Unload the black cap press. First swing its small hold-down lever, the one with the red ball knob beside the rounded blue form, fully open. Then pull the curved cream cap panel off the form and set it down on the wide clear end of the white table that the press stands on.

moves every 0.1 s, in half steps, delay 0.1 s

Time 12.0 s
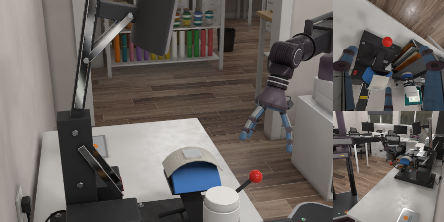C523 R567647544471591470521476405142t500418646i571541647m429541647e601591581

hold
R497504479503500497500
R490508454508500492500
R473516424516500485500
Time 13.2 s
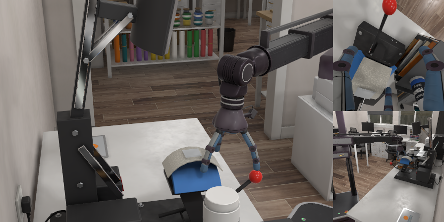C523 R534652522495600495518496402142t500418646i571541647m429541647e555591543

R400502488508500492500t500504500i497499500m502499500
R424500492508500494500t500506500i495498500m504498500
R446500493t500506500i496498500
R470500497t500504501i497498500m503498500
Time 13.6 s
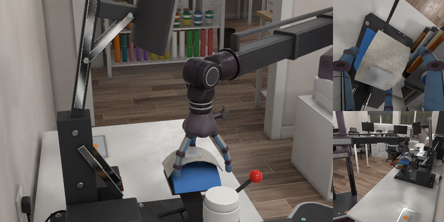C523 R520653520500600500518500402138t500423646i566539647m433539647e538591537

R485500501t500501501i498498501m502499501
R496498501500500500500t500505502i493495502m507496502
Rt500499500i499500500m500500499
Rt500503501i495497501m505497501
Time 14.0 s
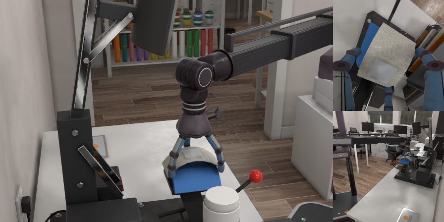C523 R518653520500600500518500402129t500427648i562535648m437536648e536591537

Rt500499499i501501499m498501499
Rt500506499i496498499m504498499
Rt500510499i493496499m507496499
Rt500511499i492495499m508495499
Rt500508499i491495499m509495499
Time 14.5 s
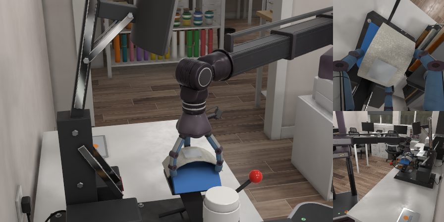C523 R518653520500600500518500402113t500436647i555532647m444532647e536591537

Rt500506500i490494500m510494500
Rt500505500i496497500m509495500
Rt500493500i495497500m505497500
Rt500497500i498499500m501499500
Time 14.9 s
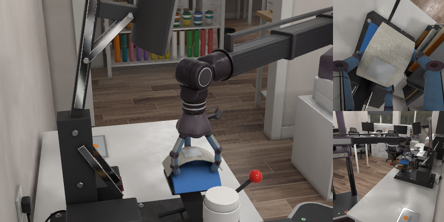C523 R518653520500600500518500402100t500439646i549529647m452529647e536591537

Rt500503501i493495500m506496500
Rt500511501i489493500m510493500
Rt500511500i487492499m513492499
Rt500512500i485491498m514491498
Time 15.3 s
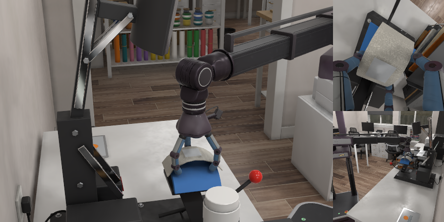C523 R518653520500600500518500402089t500440647i541526647m458526647e536591537

Rt500514500i487491498m513491498
Rt500512500i493493499m507493499
Rt500507500i500496500m501496500
Rt500502500i504499501m497499501
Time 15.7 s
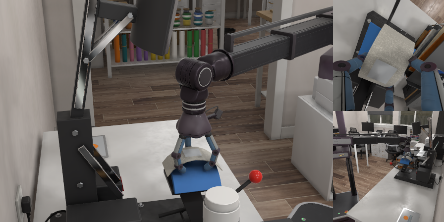C523 R518653520500600500518500402071t500447647i532522645m467522645e536591537

Rt500500501i505500501m495500501
Rt500499500i505500500m494500500
R500490500i505500500e500490500
R500474500i505500500m495500500e500474500
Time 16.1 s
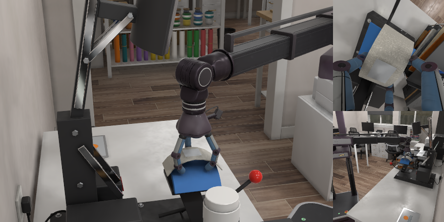C523 R518652520500600500518500402079t500445647i536523646m463523646e536591537

R500460500e500460500
R501456502t500501500i503500500m497500500e500456500
R502466500t500500501e500468500
R500482500
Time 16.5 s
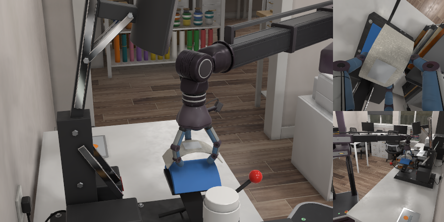C523 R518646520500600500518500402082t500445647i539524646m461524646e536584537

hold
Rt500501499i502500500
hold
hold
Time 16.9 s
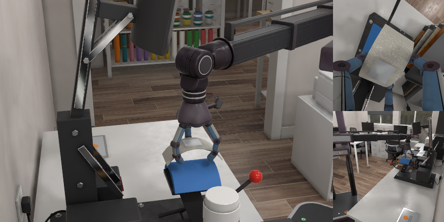C523 R518645520500600500518500402083t500444646i539524646m460524646e536584537

R500500518
R498500541
R495500571
R494500591502500500500
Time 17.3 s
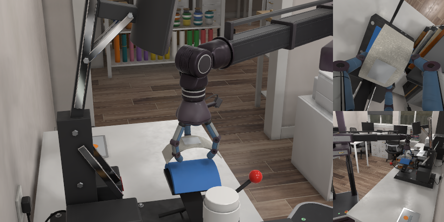C523 R517645525500600500518500402083t500444646i539524646m460524646e536584542

R492500611
R488500625
R486498633502500500500
R484498636
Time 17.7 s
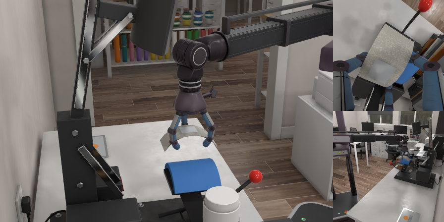C523 R516645546500600501518501402083t500444646i539524646m460524646e535584561

R482498634504500501500
R478500633
R476500634
R474500634502500499500
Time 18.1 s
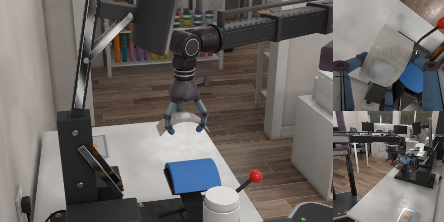C523 R512645572499600502518502402083t500444646i540524646m460524646e534584581

R474500634
R472500631504500501500
R470500631
R468500632
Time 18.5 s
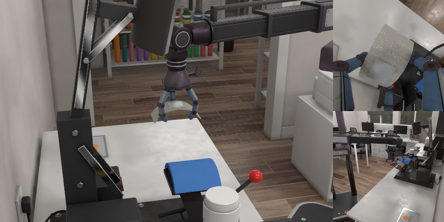C523 R508645592499600503518503402083t500444646i540524646m460524646e530584601

R464500631502500500500
R463500629
R466500615502500500500
R470500600
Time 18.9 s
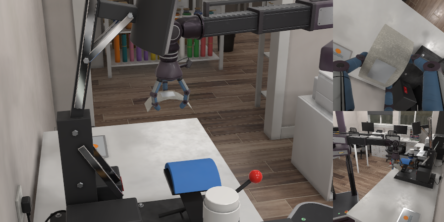C523 R501645614499600504518504402083t500444646i540524646m460524646e525584620

R477500577502500500500
R482500555
R491500531502500500500
hold
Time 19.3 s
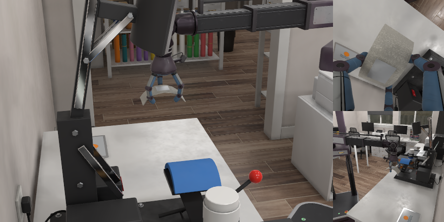C523 R498645625499600504518505402083t500444646i540524646m460524646e522584630

R499500504502500500500
hold
hold
hold
R500504500
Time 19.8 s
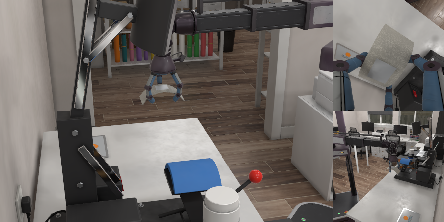C523 R498645625499600505518505402083t500444646i540524646m460524646e522584630

R500512500e498514500
R500524500e500524500
R500534500e500534500
R500544500e500544500
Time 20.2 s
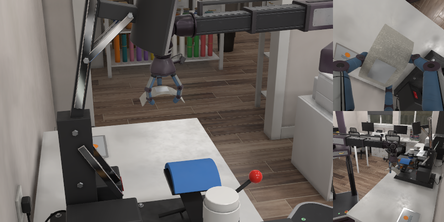C523 R498648625499600505518505402083t500444646i540524646m460524646e522587630

R500554500e500550500
R500564500e500554502
R500570500e500556502
R500570500e500556502
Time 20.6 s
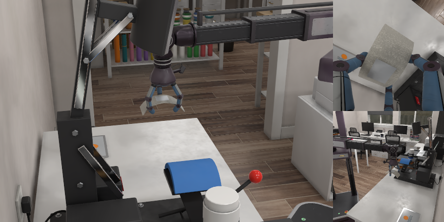C523 R498658625499600505518505402083t500444646i540524646m460524646e522596630

R500568500e500556500
R500570500e500556500
R500568500e500556500
R500568500e500556500
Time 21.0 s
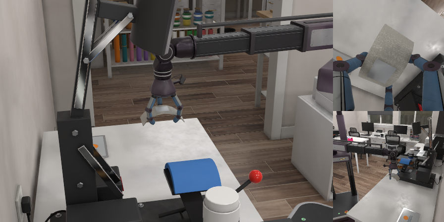C523 R498668625499600505518505402083t500444646i540524646m460524646e522606630

R500568500e500556500
R500568500e500556500
R500568500e500556500
R500568500e500556500
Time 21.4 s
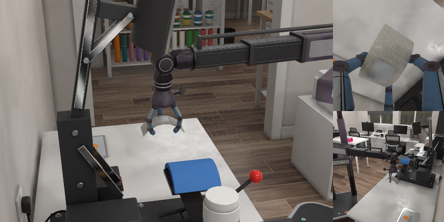C523 R498678625499600505518505402083t500444646i540524646m460524646e522616630

R500568500e500556502
R500570500e500556502
R500570500e500556502
R500568500e500556502
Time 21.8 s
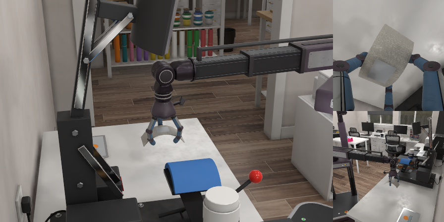C523 R498688625499600505518505402083t500444646i540524646m460524646e522626630

R500568500e500556502
R500570500e500556502
R500568500e500556500
R500568500e500556502
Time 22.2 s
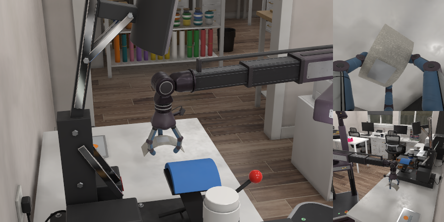C523 R498698625499600505518505402083t500444646i540524646m460524646e522636630

R500568500e500556502
R502570500e500556502
R502566500e500556500
R500558500e500556500
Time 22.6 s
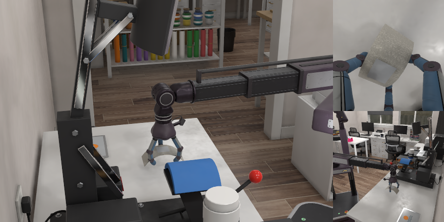C523 R498708625499600505518505402083t500444646i540524646m460524646e522646630

R500548500e498548500
R500534500e498534500
R500518500e500518500
hold
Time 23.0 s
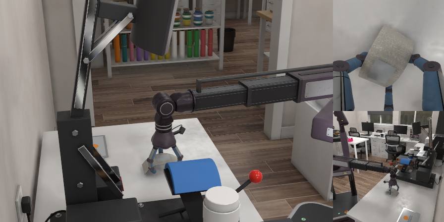C523 R498714625499600505518505402083t500444646i540524646m460524646e522653630

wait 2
Rt500500501i502500501m498500501
Rt500493502i510504502m490505502
Rt500483502i522512502m478512502
Rt500478500i528515500m473515500
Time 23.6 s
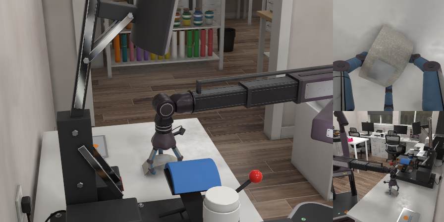C523 R498715625499600505518505402094t500440648i545526648m455527648e522653629

Ri522512498m478512498
Rt500489498
hold
hold
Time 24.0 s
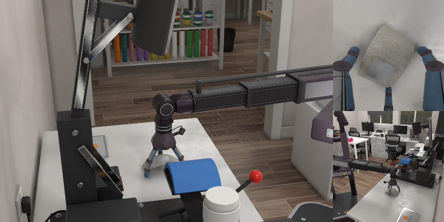C523 R498715625499600505518505402142t500419647i570540647m430541647e522653629

Rt500501500
Rt500501500
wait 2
R500498500
R500490500e500490502
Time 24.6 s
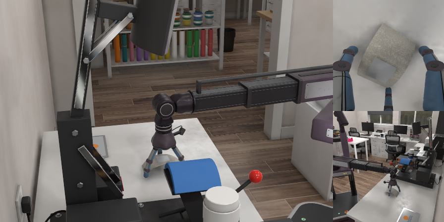C523 R498715625499600505518505402142t500418646i571541647m429541647e522653629

R500476500e500476502
R500458500e500460502
R500442500e500450500
R500430500e500444500
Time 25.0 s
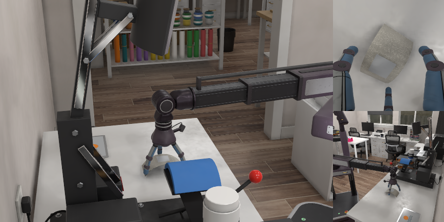C523 R498709625499600505518505402142t500418646i571541647m429541647e522647629

R500430500e500444500
R500430500e500444500
R502432500e500444502
R502432500e500444502
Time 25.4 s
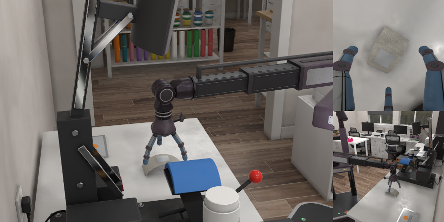C523 R498699625499600506518506402142t500418646i571541647m429541647e522637629

R500432500e500444502
R500436500e500444502
R500448502e500448502
R500466502e500466502
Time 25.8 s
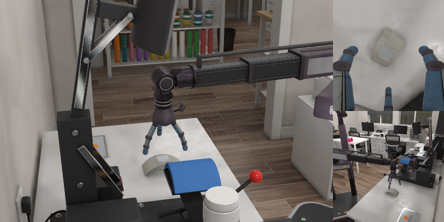C523 R498689625499600505518506402142t500418646i571541647m429541647e522628629

hold
hold
hold
hold
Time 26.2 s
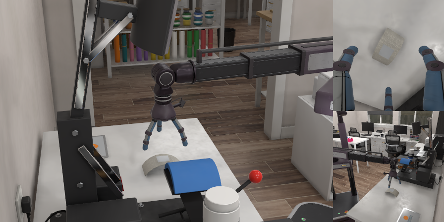C523 R498687625499600505518505402142t500418646i571541647m429541646e522626630

hold
hold
hold
hold
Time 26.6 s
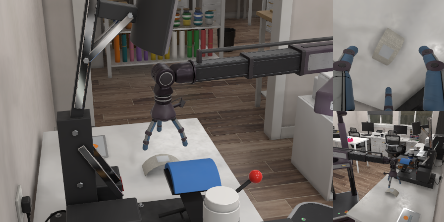C523 R498687625499600505518505402142t500418646i571541647m429541646e522626630

hold
hold
hold
hold
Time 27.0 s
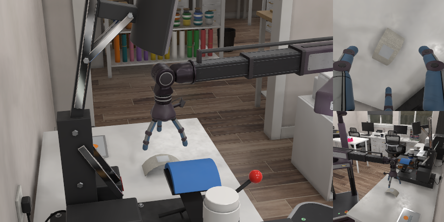C523 R498687625499600505518505402142t500418646i571541647m429541646e522626630

done
